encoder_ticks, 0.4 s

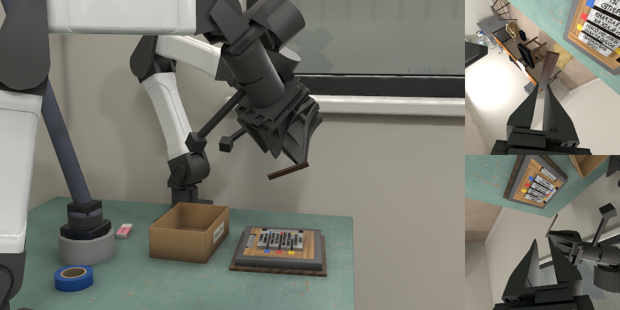R joints 42 11 79 49 68 -5, 340 35 218, 20 68 -70, -85 48 23, 22. L joints 17 -25 132 15 77 41, 367 138 179, 73 -46 -52, 2 77 -64, 15. Camera 558 -747 379, -33 92 -21, 94 34 0
2528,2169,2952,2608,2823,1994,22,2238,1764,3546,2222,2922,2509,15

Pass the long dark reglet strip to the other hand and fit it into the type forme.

2539,2282,2822,2549,2868,2168,22,2192,1764,3577,2126,2947,2665,11
